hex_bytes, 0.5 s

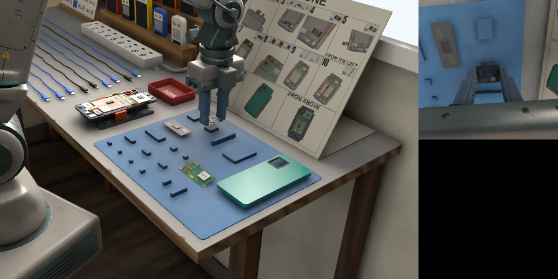R 23 475 907, -2 100 -2, 78 3 63, 33. Camera 509, 2 50 86, 100 -3 0

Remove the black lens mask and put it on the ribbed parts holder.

8088068DB800800800C86
